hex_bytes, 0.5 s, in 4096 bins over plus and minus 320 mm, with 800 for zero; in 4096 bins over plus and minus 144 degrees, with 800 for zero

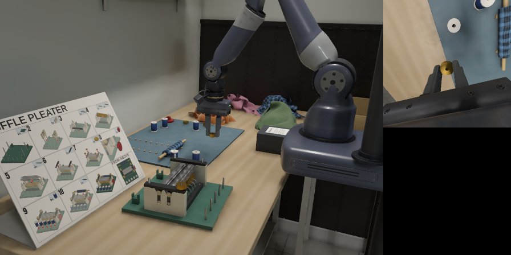R 83 404 1198, 0 100 1, -91 0 41, 24. Base. Camera 510, 1 31 95, 100 -2 0

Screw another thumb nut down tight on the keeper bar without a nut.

A187917988078025C3FDC800800800
